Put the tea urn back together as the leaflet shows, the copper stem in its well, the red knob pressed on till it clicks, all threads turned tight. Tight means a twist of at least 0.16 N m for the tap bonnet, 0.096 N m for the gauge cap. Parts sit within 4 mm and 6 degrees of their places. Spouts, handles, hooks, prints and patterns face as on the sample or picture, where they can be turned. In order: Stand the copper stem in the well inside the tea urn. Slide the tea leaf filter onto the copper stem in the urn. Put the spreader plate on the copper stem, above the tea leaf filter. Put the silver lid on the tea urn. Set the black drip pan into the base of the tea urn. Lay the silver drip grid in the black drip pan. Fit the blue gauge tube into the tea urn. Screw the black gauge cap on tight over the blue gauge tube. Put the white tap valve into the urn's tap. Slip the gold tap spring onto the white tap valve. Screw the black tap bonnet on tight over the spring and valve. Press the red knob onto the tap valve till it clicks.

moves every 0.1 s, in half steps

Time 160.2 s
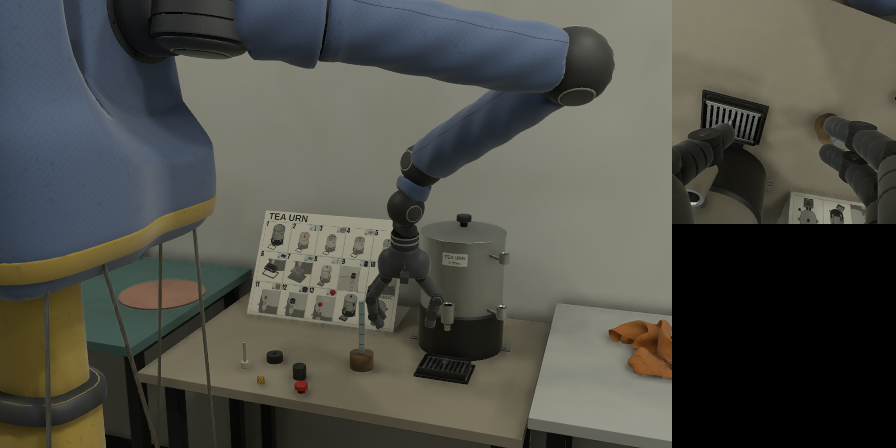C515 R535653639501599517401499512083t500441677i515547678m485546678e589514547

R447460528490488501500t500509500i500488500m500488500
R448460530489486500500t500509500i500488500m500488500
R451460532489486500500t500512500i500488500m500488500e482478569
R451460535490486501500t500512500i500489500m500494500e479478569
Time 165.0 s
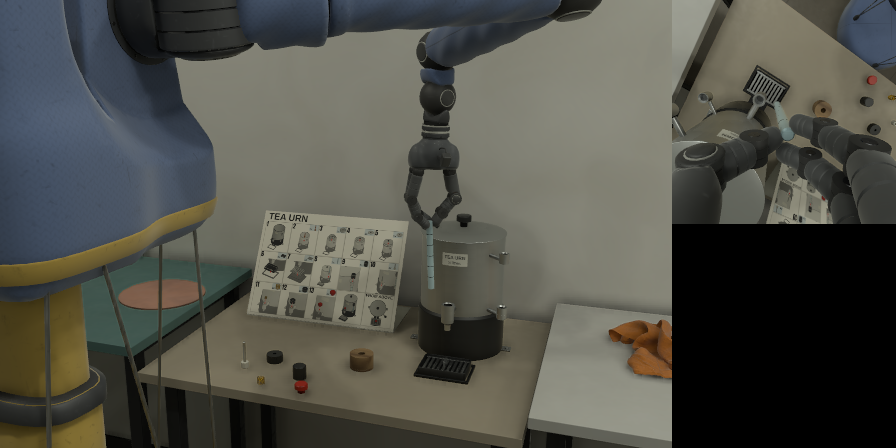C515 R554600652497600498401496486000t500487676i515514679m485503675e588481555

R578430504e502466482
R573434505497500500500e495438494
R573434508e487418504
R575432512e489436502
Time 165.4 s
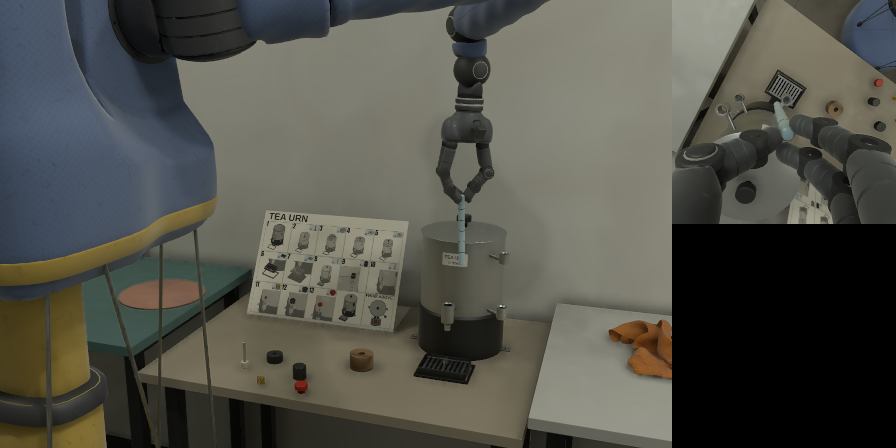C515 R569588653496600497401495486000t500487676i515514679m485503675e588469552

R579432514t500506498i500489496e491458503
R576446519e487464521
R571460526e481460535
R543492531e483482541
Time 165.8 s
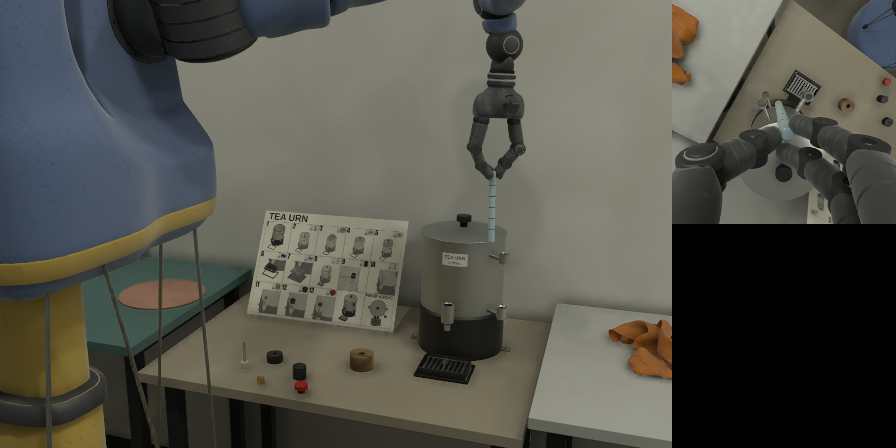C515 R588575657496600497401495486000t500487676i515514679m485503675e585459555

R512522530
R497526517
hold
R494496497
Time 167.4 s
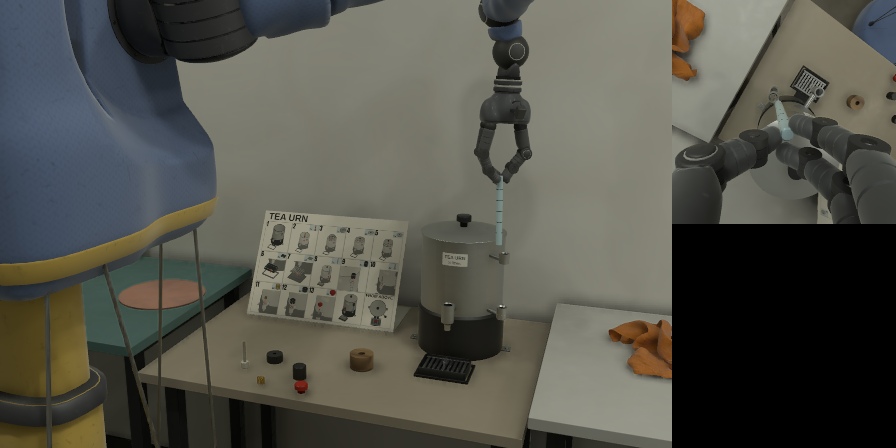C515 R591579662496600496401495486000t500487676i515514679m485503675e584460560

R507500496
R509502497499500501500
R507502499499500501500
R506500497499500501500
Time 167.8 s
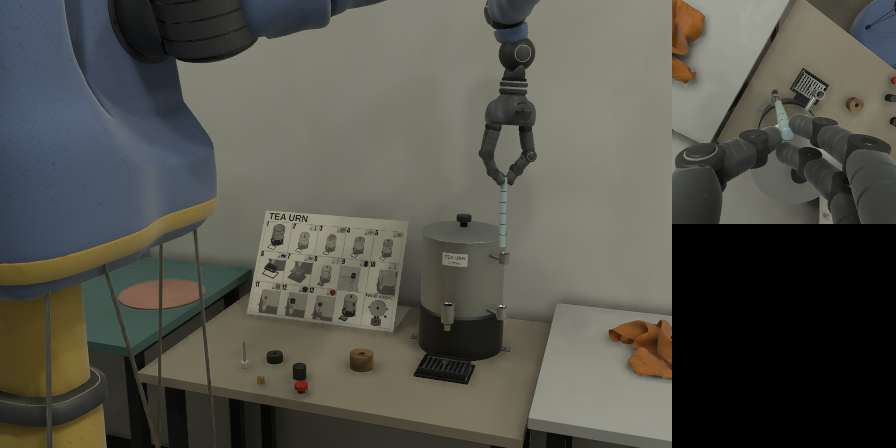C515 R594580661494600495401494486000t500487676i515514679m485503675e583461562

R507500496499500501500
R504502499
R499506499
R497508500
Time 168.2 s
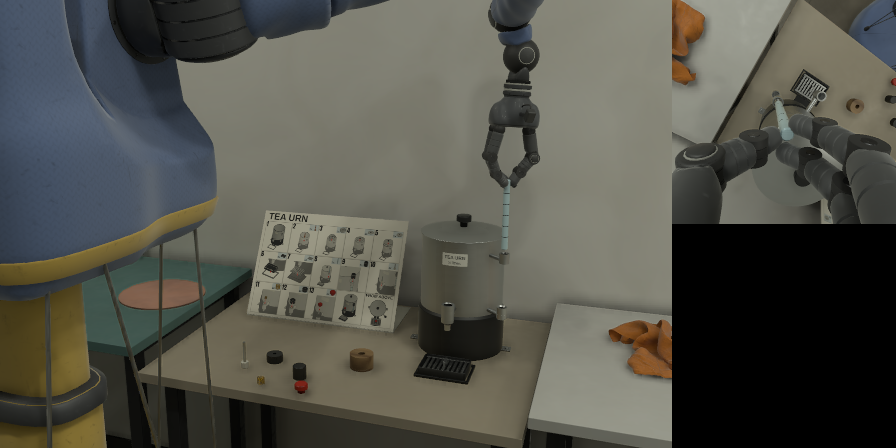C515 R595581661493600494401493486000t500487676i515514679m485503675e583462563

R496508498
R496506498
R496506498
R497508500
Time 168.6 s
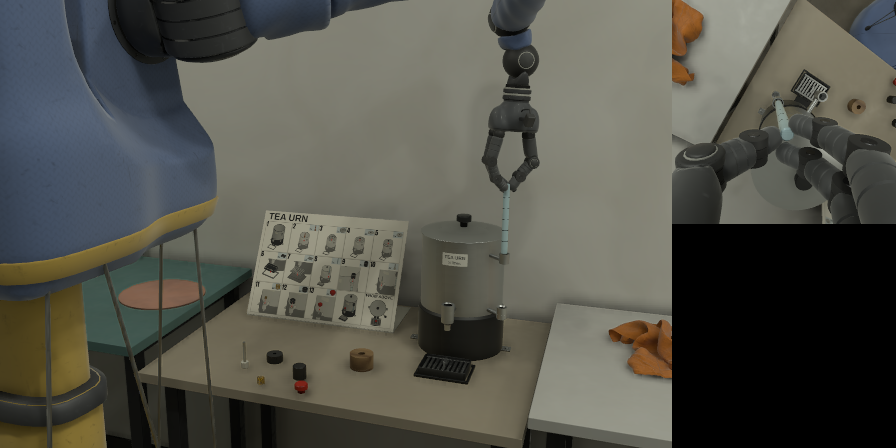C515 R595583661493600494401493486000t500487676i515514679m485503675e583463563

R497506500
hold
hold
Ri500489495
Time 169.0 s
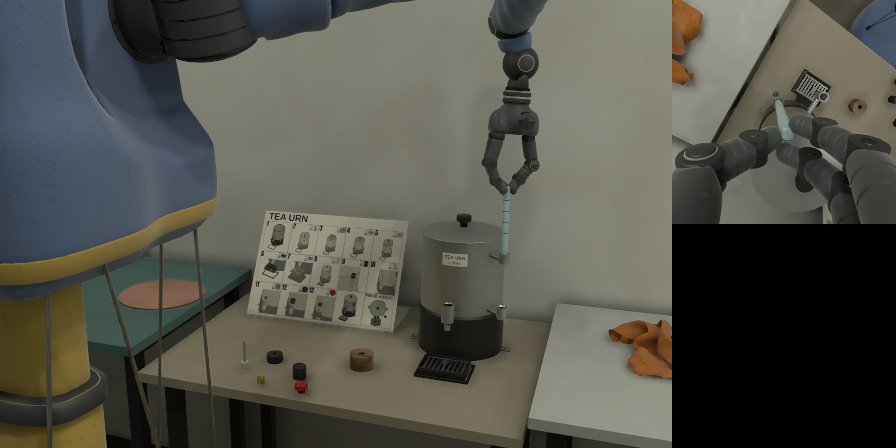C515 R595585661493600494401493486000t500487676i515514678m485503675e583464563

hold
hold
R497498497
hold
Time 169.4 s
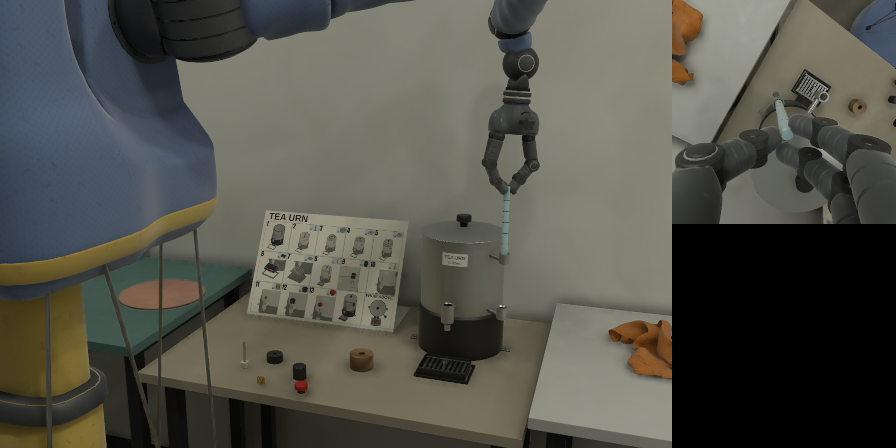C515 R595585661493600494401493486000t500487676i515513678m485503675e583464563

R497496497
hold
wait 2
R496528498
R496562498e501538518
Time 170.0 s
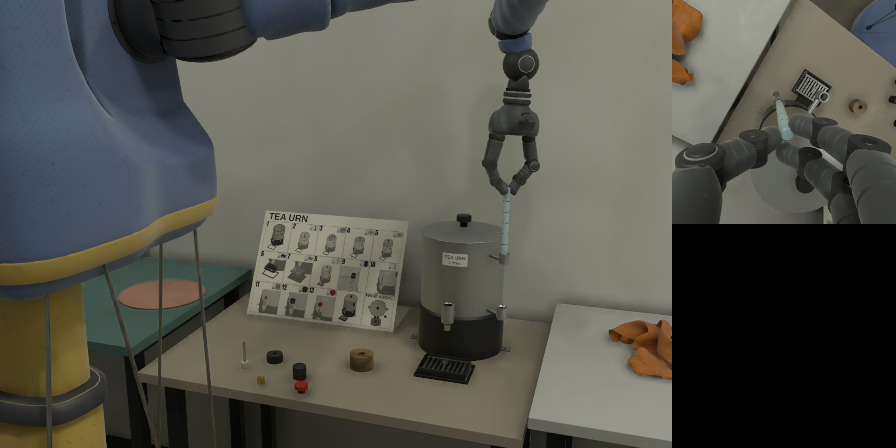C515 R595587661494600494401493486000t500487676i515513678m485503675e584465563

R497584497e499546525
R497590500e499552525
R496584498e499554523
R496568498e499548517
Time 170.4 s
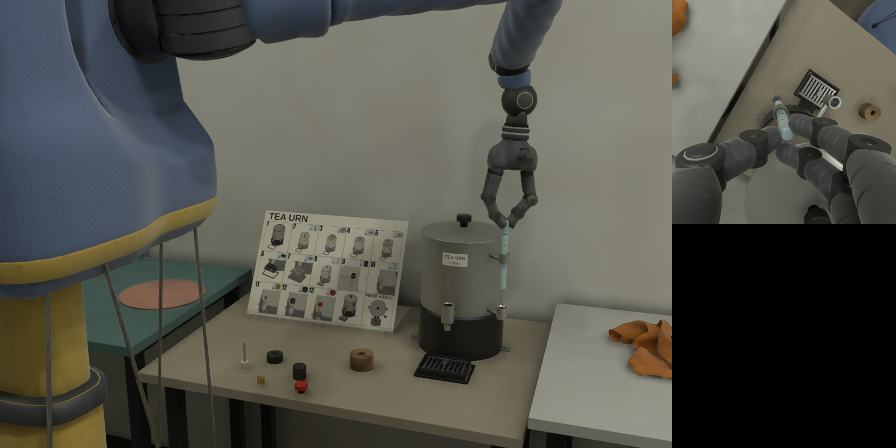C515 R595604661493600493401492486000t500487676i515513678m485503675e584474567

R496544498e500536511
R494524497e498522510
R496508498
R496500498
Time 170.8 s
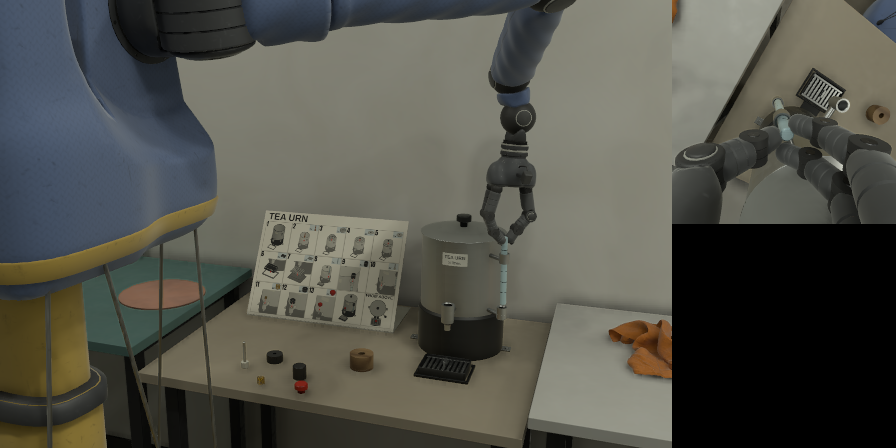C515 R595614661493600494401493486000t500487676i515513678m485503675e584479568

hold
hold
hold
R499500499501500501500
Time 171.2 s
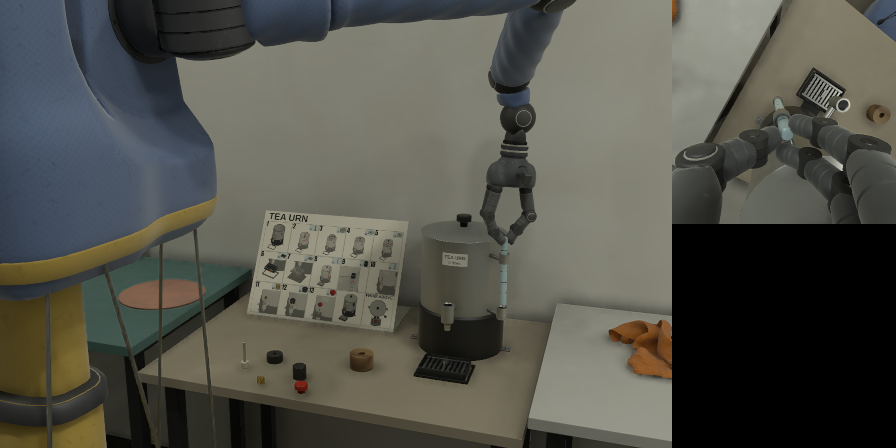C515 R595614661494600494401493486000t500487676i515513678m485503675e584479568

R499502499503500503500
R499504499503500503500
R497506500
R496508498
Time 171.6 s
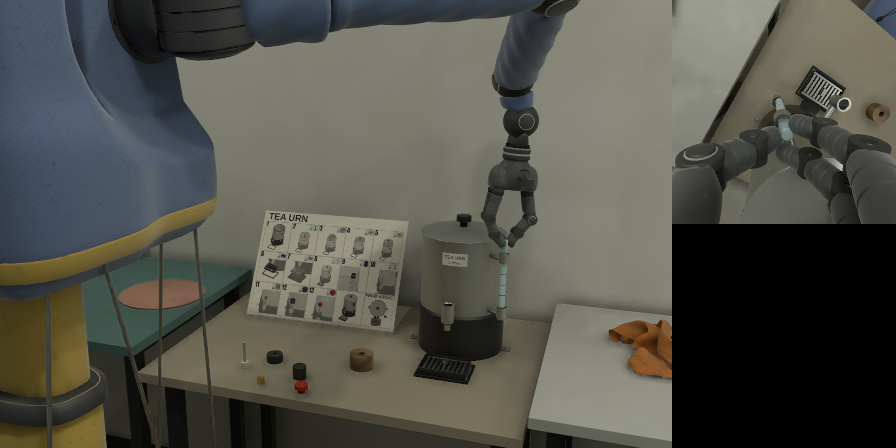C515 R595616661492600496401491486000t500487676i515513678m485503675e584480567

R496508498
R496508498
R497508500
R497508500e500524506
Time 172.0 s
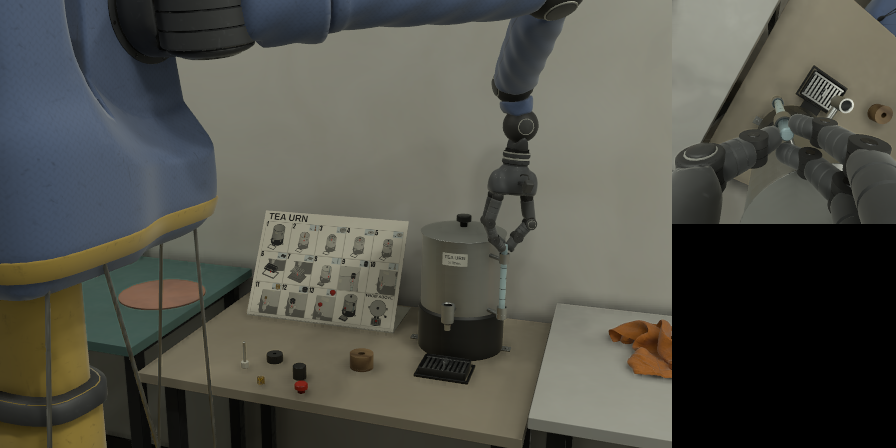C515 R595618661492600496401491486000t500487676i515513678m485503675e584481568

R496504498
hold
R497498500
hold
hold
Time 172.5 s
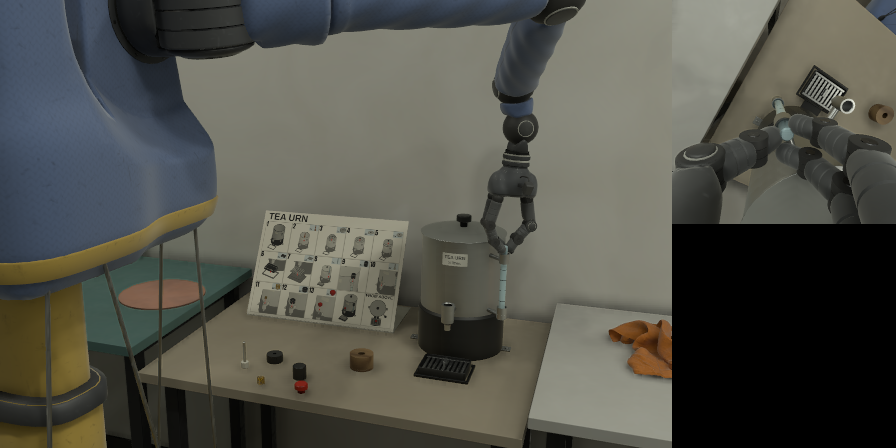C515 R595619661492600496401491486000t500487676i515513678m485503675e585483567

R496496498500502500500t500503499i500495498
Rt500499500i500501500
R496496498500502500500t500498500i500502500m500502500
R497494500t500497500i500503500m500504500
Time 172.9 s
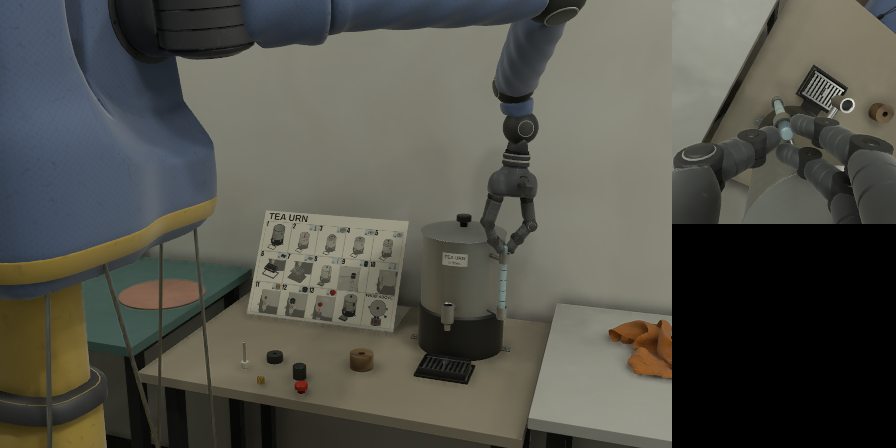C515 R595619661492600496401491487001t500485677i515515678m485503675e585483567

R497478497t500496500i500503500m500505501
R497454494t500491500i500508500m500514502
R493434484501496499500t500484500i500516500m500522502
R485424470501492499500t500485500m500523502
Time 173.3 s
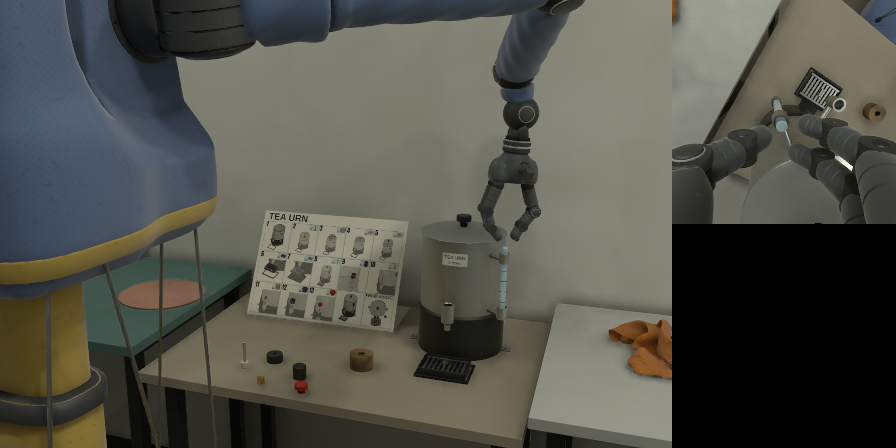C515 R595609659492600496401492486027t500473677i515526678m485519677e586479563

R460448463500488500500m500517501
R429490465500488500500
R409526473499488499500m500504500e505510490
R406540476500486500500e501516501
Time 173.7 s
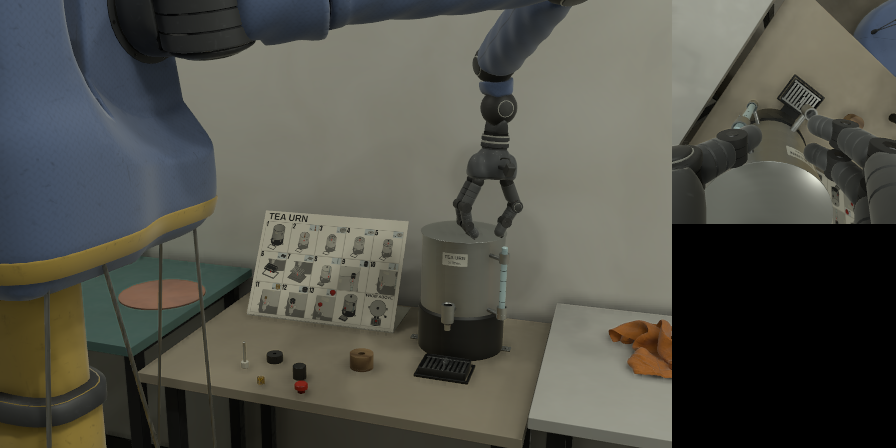C515 R580609652494600496403493476043t500466677i515532678m485532678e588476556

R406546479500486500500e501522504
R407548480501488499500e500526508
R407550480501488499500e500528511
R409548482503488500500e497532517
